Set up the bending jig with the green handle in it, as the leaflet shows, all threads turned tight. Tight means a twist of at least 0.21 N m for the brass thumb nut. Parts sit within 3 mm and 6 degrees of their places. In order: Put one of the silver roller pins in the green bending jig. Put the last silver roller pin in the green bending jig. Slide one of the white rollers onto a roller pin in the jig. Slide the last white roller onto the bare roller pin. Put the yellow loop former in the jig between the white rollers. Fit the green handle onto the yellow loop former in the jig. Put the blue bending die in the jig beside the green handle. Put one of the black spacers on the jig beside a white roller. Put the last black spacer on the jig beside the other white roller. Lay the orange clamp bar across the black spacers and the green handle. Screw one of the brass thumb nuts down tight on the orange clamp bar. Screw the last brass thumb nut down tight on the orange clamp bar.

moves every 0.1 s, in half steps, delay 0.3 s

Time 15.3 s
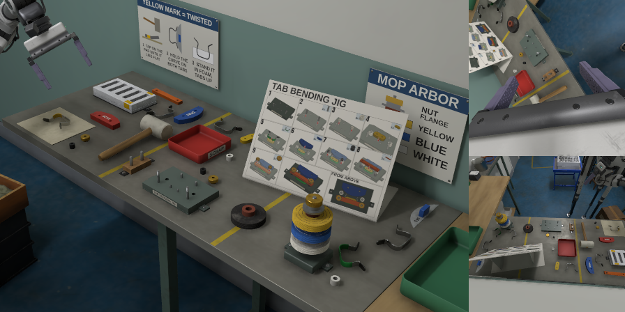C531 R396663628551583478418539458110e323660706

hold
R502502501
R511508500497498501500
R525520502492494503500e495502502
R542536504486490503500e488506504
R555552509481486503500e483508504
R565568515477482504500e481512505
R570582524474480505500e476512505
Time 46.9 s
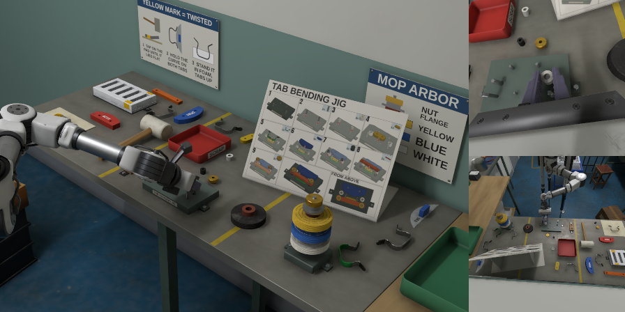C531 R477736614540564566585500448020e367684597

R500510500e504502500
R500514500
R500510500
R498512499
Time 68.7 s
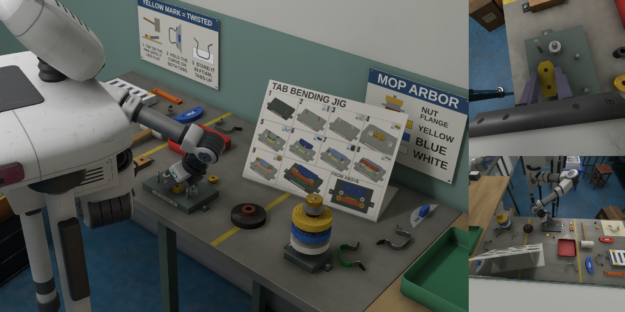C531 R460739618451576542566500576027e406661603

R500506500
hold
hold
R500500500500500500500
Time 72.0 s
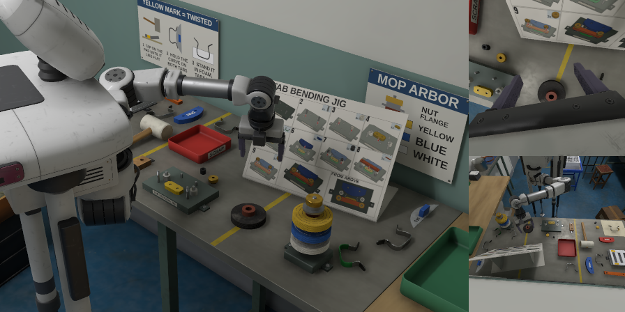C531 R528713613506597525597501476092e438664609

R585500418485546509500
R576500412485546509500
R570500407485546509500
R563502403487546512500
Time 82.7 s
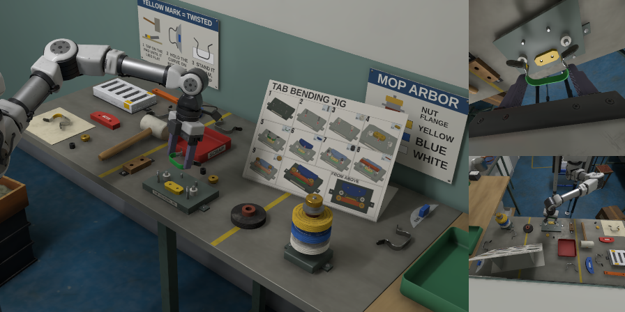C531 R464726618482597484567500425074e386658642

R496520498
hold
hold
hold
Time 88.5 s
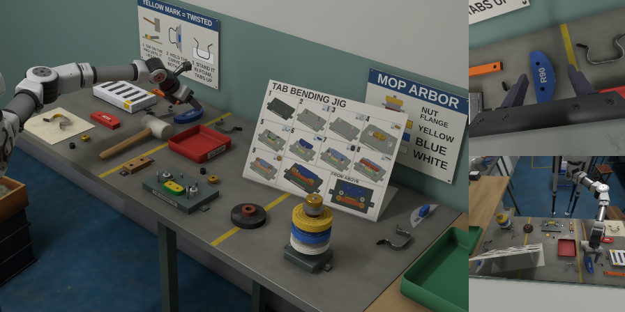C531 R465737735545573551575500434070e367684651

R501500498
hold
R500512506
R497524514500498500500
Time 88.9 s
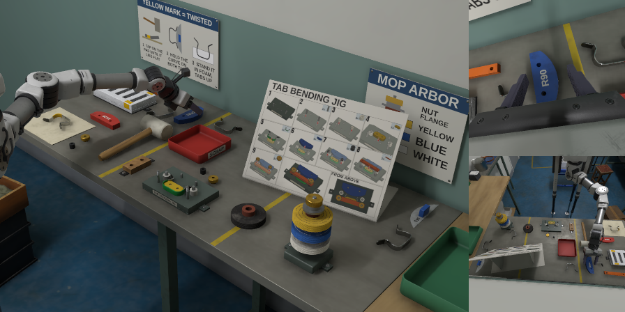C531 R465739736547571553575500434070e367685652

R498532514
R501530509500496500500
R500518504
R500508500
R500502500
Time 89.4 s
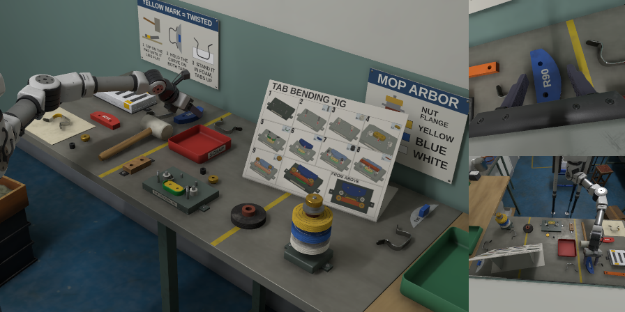C531 R465744739546571554576500435070e369688651

R500502500500500500460
R500500500500500500460
R500500500500500500460
hold
hold
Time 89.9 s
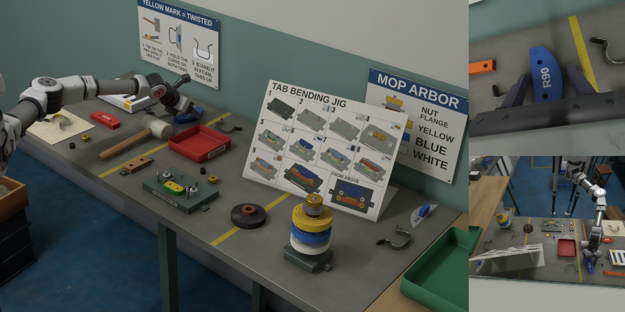C531 R465746739546571554577500436070e369689651

R500500500500500500460
R500500500500500500490
R500500500500500500490
R500500500500500500490
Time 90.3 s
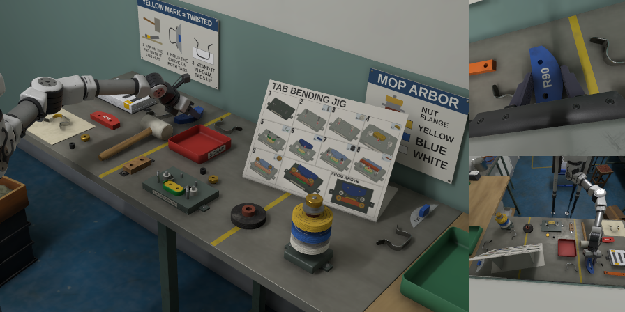C531 R465746739546571554577500436049e369689651

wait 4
R503476497500508500500
R507452488500516500500
R518428462500526500500
R525422433502536501500
R538438405503544499500
R544460391501546498500
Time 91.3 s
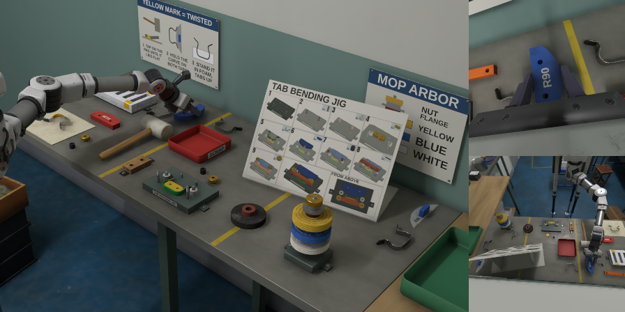C531 R467739736550571549570500429049e367686652

R548480381500546500500
R547486379500546500500
R539492376501546498500
R533494375501548498500
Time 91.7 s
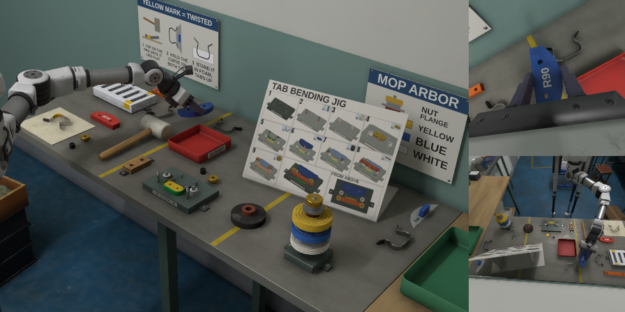C531 R475731716563571532545500411049e360684652

R525496374500548500500
R518496371500548500500
R508496369499546497500
R497496369499546497500
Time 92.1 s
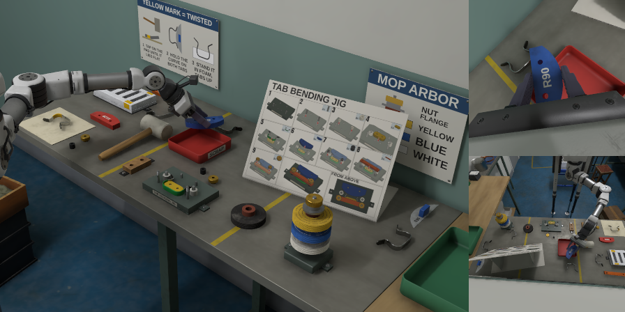C531 R482730691569571510515500401049e357687652

R487494372498546499500
R479496371500548500500
R472496372500548500500
R467496372501548498500
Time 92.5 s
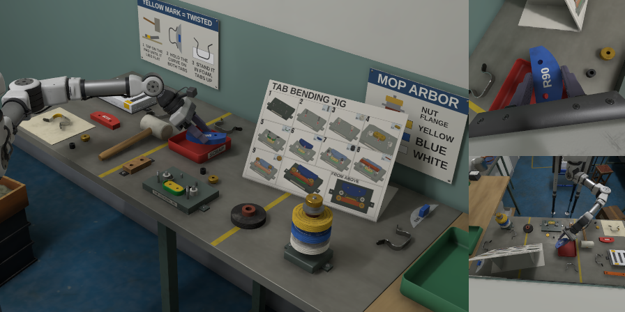C531 R482730666569571488483500401049e354691652

R466500376498546499500
R466504383498544499500
R470510404498538499500
R477512428500528500500
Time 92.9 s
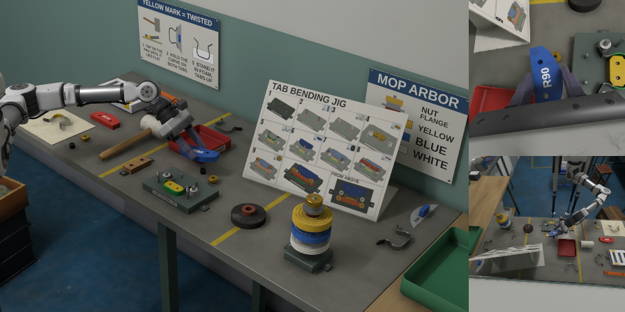C531 R476731641562571467452500412049e351695652

R486508460498516499500
R495502481498508499500
R498498495
hold
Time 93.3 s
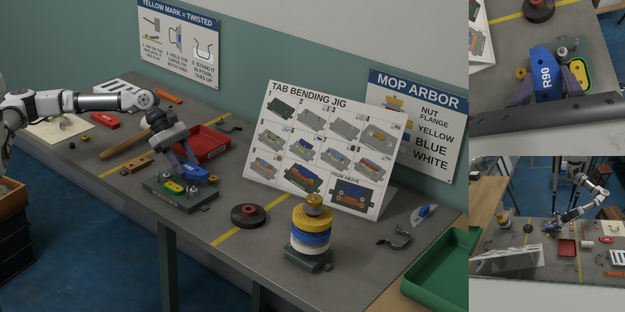C531 R472733626554571455436500423049e351699651

R498496499501500498500
hold
hold
R499498502
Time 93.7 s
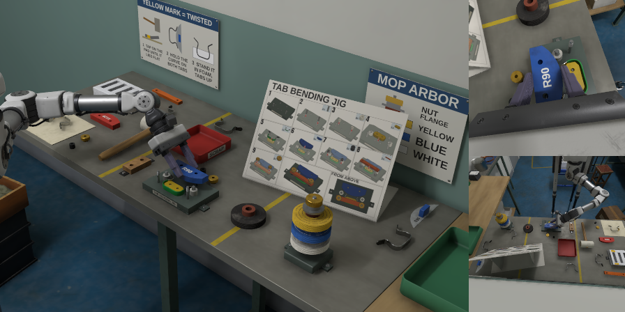C531 R472734625553571454435500424049e351699651

R498504504
R497506503500498500500
R497508501
R498506499
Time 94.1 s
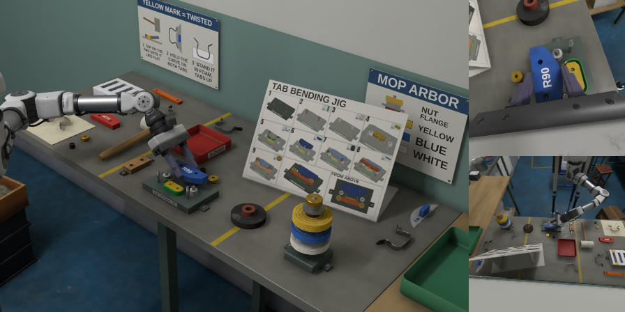C531 R472734626553571454435500424049e351700651

R500508500
R499508502
R500508500
R498506499
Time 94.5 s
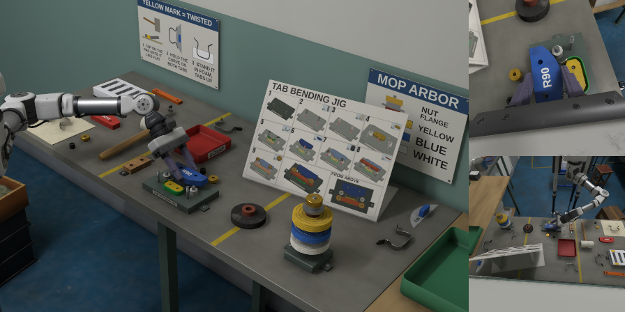C531 R472736626554571454435500424049e350701651

R498506499
R497508501
R499508502
R500506500
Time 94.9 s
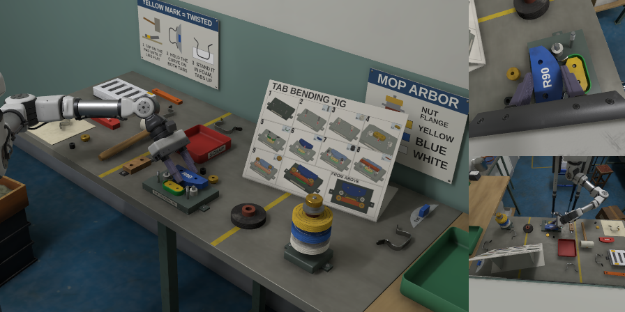C531 R472739626554571454435500424049e350702651

hold
hold
hold
R502504501500500500510
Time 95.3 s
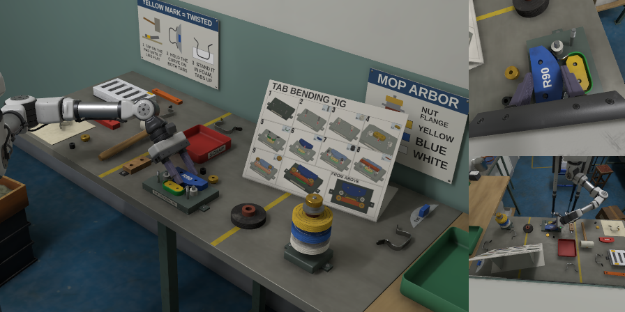C531 R472740626554571454435500424049e350703651

R502504501500500500505
hold
hold
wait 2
R500496500
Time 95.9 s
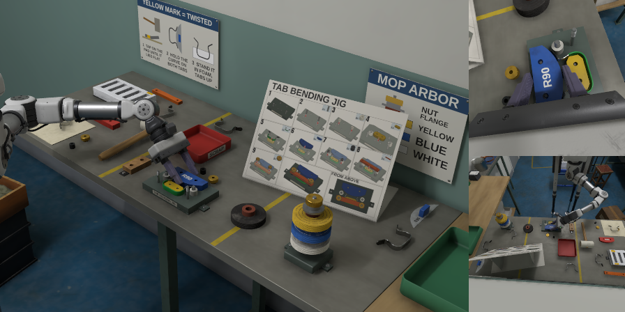C531 R472741626554571454435500424054e350703651

R500484500
R497470501
R489456506500490500500
R476452516501478503484
R450452532501466503500
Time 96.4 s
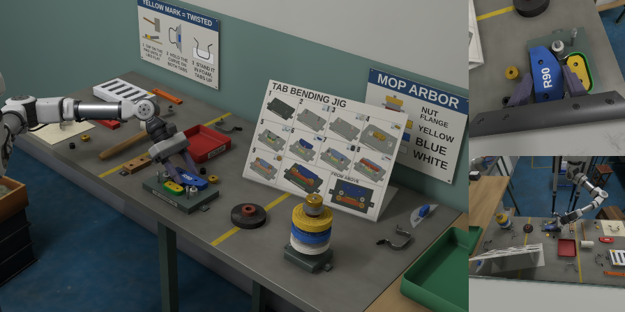C531 R472739626554571454435500424054e350702651

R426460545501458503500
R407474555500452500500
R401484559499450502500
R398494560499450502500
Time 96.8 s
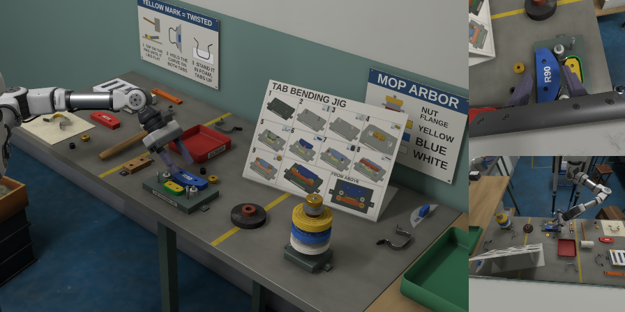C531 R465729630560572464449500414054e337693650

R398496560501452503500
R396500559501452503500
R396500559500452504500
R394502559498450504500
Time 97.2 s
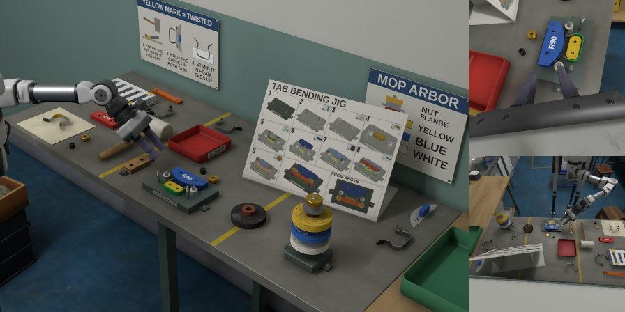C531 R445726642568572487482500402038e313686641

R394502559498450504500
R394502560499450502500
R394500560499452502500
R392502560498450504500
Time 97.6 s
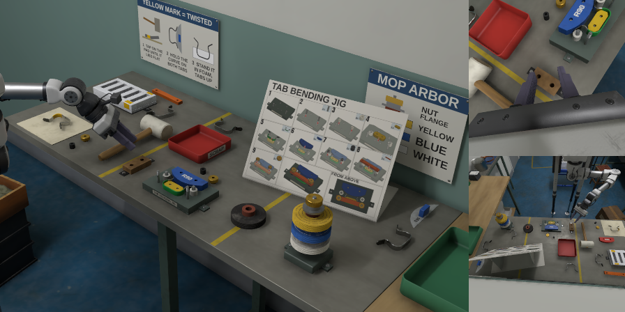C531 R424726654567574510516500401038e294680628

R392504558498450504500
R392510558498450504500
R392518558498452504500
R398534554498452504500
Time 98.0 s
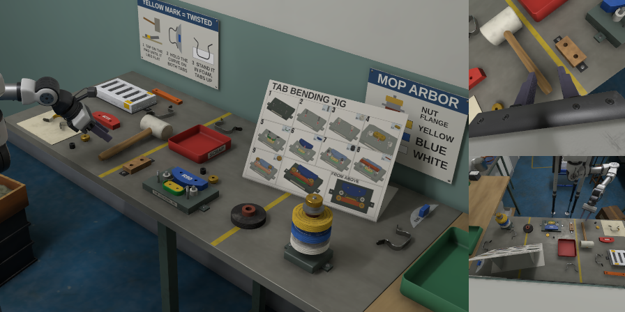C531 R402727666558575532548499413038e283677614

R410548548499452502500
R436558535499460502500
R464556520499470502500
R486538507499482502500
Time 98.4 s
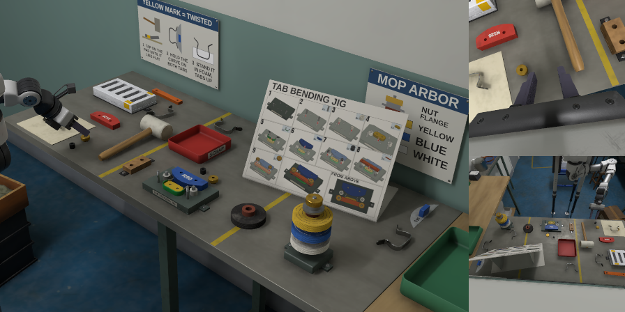C531 R381731677543576548575500433038e277680605

hold
hold
hold
R500500500
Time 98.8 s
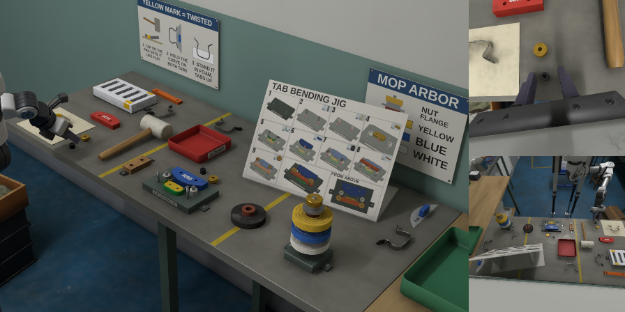C531 R374741680533577555586500449038e276686605

R498506504
R497518514
R498528516
R501530513
R501520507
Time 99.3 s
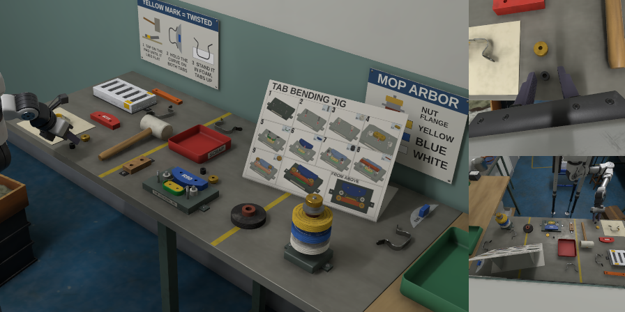C531 R374741681533577555586500449038e276686605

R501510503
hold
hold
R498500499500500500462
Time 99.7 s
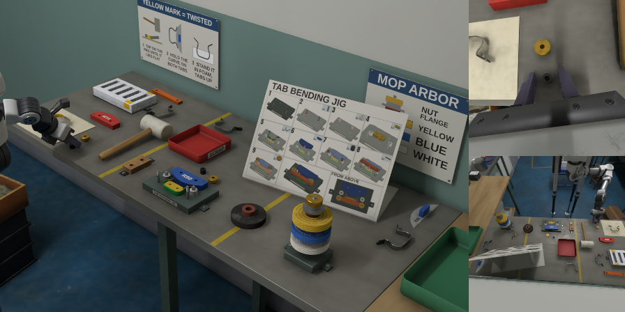C531 R374746683533577555586500449038e277690606

hold
hold
hold
hold
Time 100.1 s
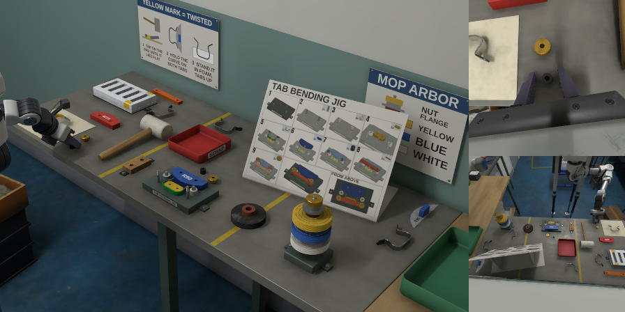C531 R374746683533577555586500449038e277690606

hold
hold
hold
hold
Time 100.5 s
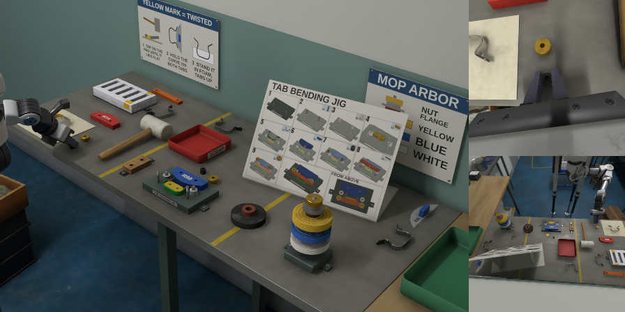C531 R374746683533577555586500449017e277690606

hold
R504466500
R512434496500502500500
R535412488500504500500e512436518
R561418482500506500500
R590436476500506500500
R604458471500506500500
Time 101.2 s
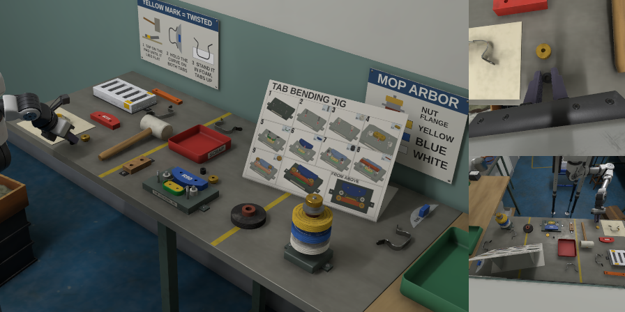C531 R375738683533577555585500448017e278683607

R612480468500506500500
R614492464500506500500
R612498457500506500500e582494581
R609500449500506500500e588490575
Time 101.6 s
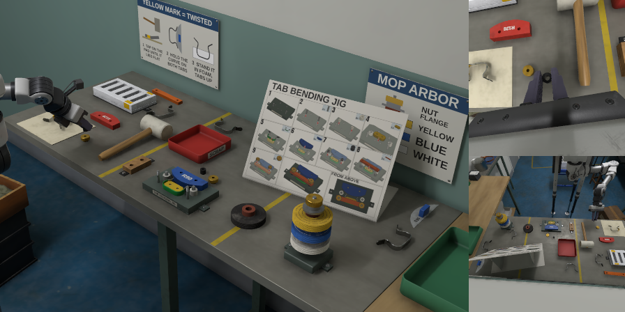C531 R393726678535577553583500445017e289676621

R603500438500506500500e591490567
R598502429500506500500e596496561
R591500420501506498500e597496552
R584500415500506500500e600494547
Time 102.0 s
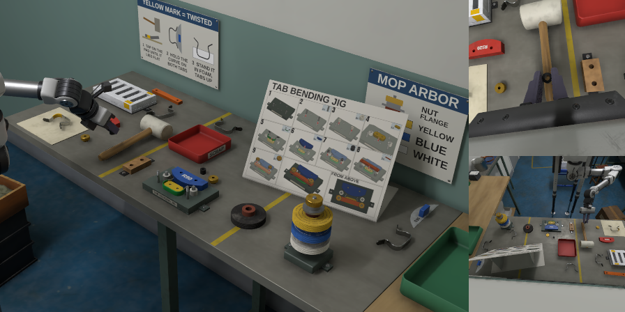C531 R416726669537577552581500441017e306675636

R576500408500506500500e600492541
R571500404500506500500e607492535
R566502401500506500500e612494528
R562506404e613498524
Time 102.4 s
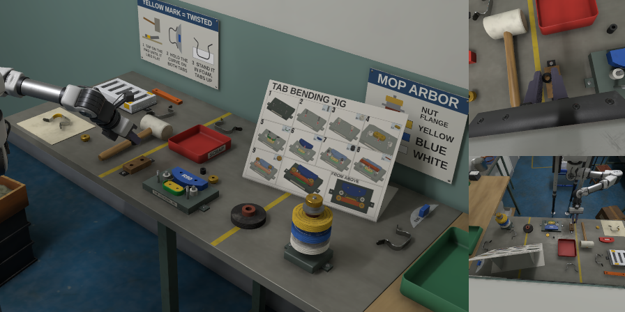C531 R434726653539577551579500438017e326674646

R551510421500504500500e600504515
R538512442e577502507
R522510468
R510506485498502499500
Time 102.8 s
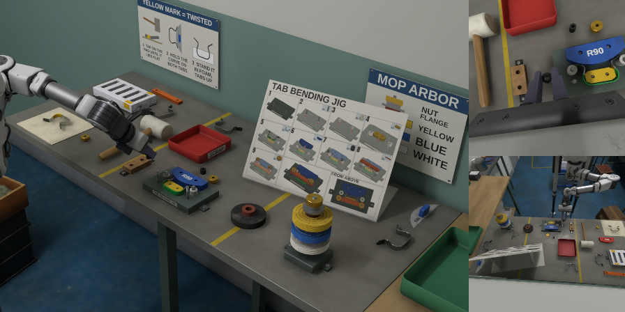C531 R447727633541577549577500436017e348673651

hold
hold
hold
hold
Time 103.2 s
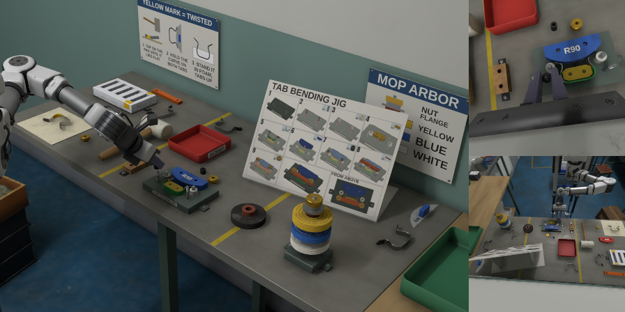C531 R451728627542577548576500435017e354674651

R499502502
R501506503
R501508503
R502510501
R500510500
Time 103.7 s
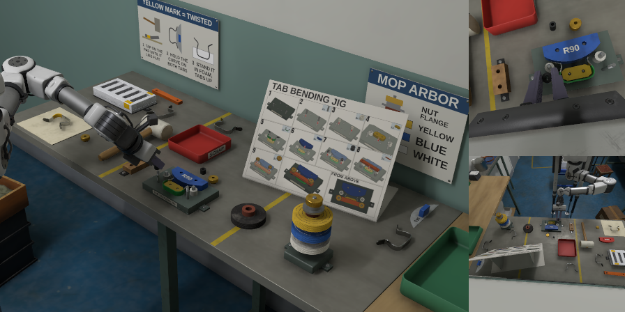C531 R451729628542577548576500435017e353674651

R500512500
R500512500
R501512498
R501512498
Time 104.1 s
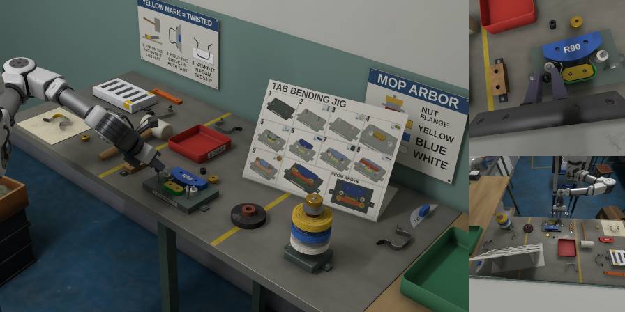C531 R451731628542577548576500435017e354675651

R500512500
R500512500
R500512500
R500512500
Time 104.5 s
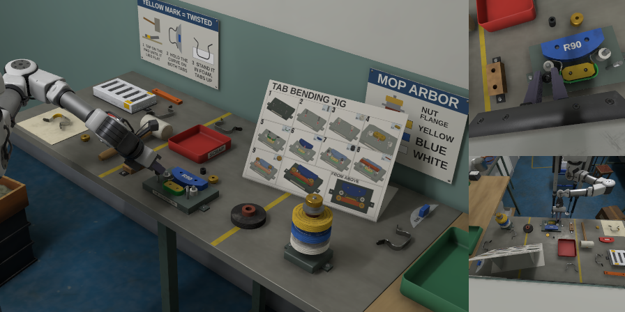C531 R451733628542577548576500435017e354676652

R500512500
R500512500
R500512500
R500512500
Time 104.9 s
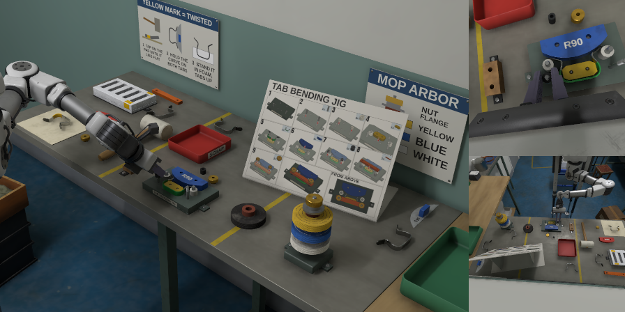C531 R451736628542577548576500435017e355678652

R500510500
R500510500
R500512500
R498514499
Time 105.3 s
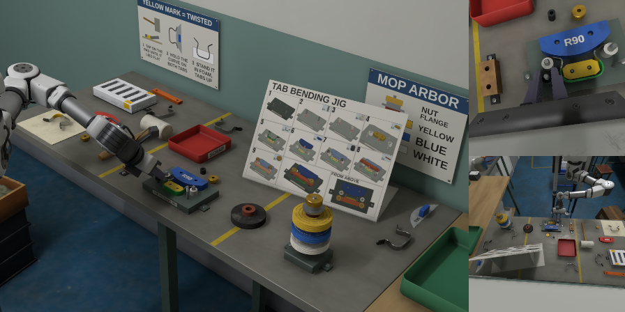C531 R451738628542577548576500435017e355679652

R498512499
R500508500
hold
hold
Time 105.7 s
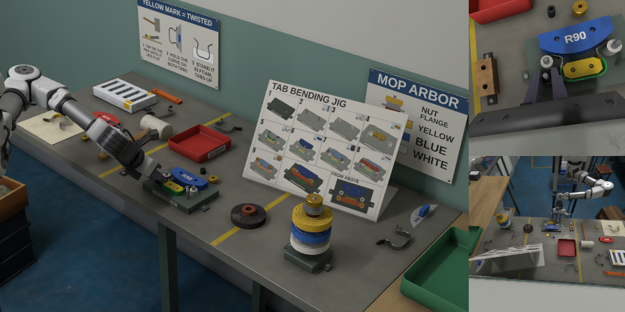C531 R451741628542577548576500434017e355681652

R500500500500500500500
hold
hold
hold
R500500500500500500510
R500500500500500500505
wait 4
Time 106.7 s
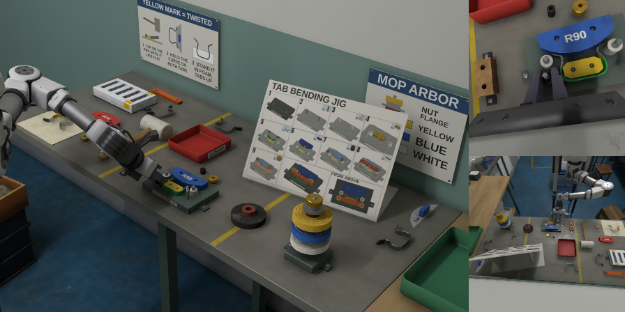C531 R451741628543576549576500434017e355681652

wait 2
R500490500
R500460500499500502500
R510442506
R532454522
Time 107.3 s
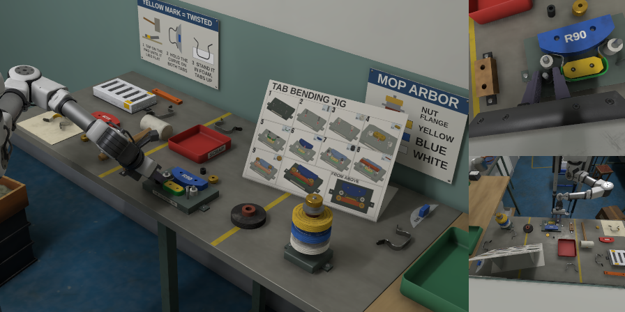C531 R451741628543576549576500434022e355681652

R555480540
R573494553
R580500558501500498516
R582502559
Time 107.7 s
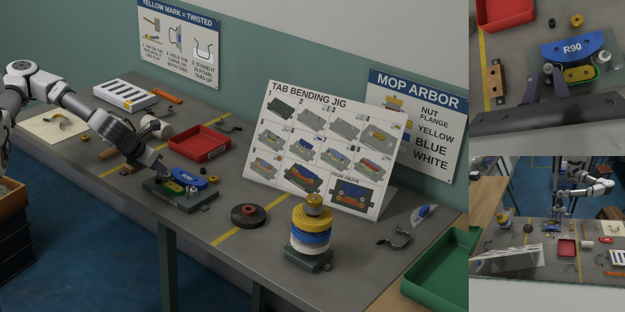C531 R455732630542577548576500434022e357676652

R580510558e552506495
R575520554
R563532547
R543540532
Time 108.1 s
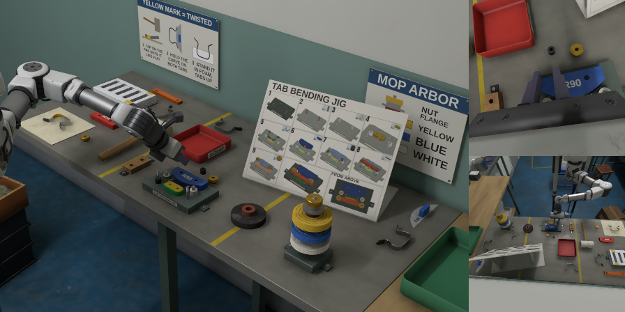C531 R471732642542577548576500435022e366678651

R524538516
R509524506
hold
hold
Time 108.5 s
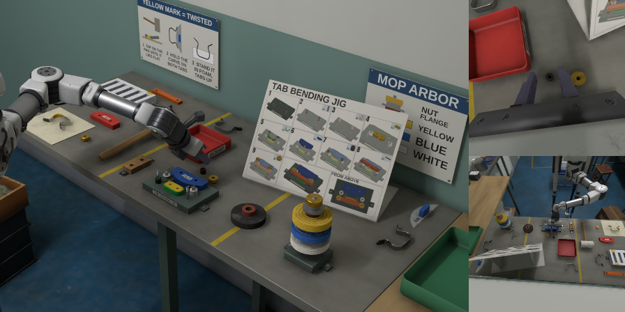C531 R482739650542577548576500435038e373682650

R500500500
hold
R498510499
R494522498
R496530500
